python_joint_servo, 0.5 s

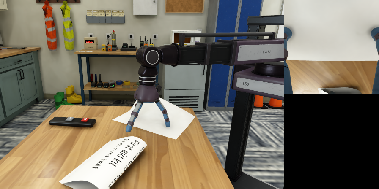R joints 21 95 95 2 -88 -96, 652 -219 916, 5 1 -100, 26 97 3, 142, tips 0 -83 146, 72 42 146, -96 55 128. Torso joints 682. Camera 1148 289 1260, -65 -69 -31, -73 68 1
arm.servo_j([0.361, 0.095, 0.095, 0.031, -1.527, -1.672])
arm.gripper.move(0.142)
arm.move_thumb(0.000, -0.083, 0.146)
arm.move_index(0.072, 0.042, 0.146)
arm.move_middle(-0.096, 0.055, 0.128)
torso.move(0.682)

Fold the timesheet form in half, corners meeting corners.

arm.servo_j([0.362, 0.095, 0.094, 0.031, -1.526, -1.672])
arm.move_middle(-0.096, 0.056, 0.128)
torso.move(0.679)
